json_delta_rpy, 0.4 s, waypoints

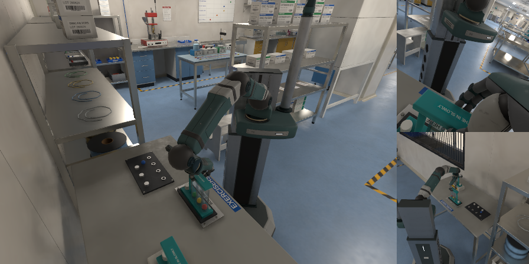R 484 -270 1021, -24 -19 -95, -62 78 0, 33, tips 15 23 124, 24 71 126, 6 71 125. Base. Camera 1084 -212 1587, -85 -9 -52, -11 99 1

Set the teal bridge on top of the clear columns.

{"arm": {"position": {"x": 1.3, "y": -1.4, "z": -14.1}, "rotation": {"roll": 0.0, "pitch": 0.5, "yaw": -0.5}, "grip": 0.19, "thumb": {"thumb_x": 1.7, "thumb_y": 17.8, "thumb_z": -4.7}, "index": {"index_x": -1.2, "index_y": -10.7, "index_z": -2.2}, "middle": {"middle_x": 0.3, "middle_y": -8.2, "middle_z": -2.9}}, "base": {"forward": -0.1, "left": 0.0, "turn_left": 0.0}}
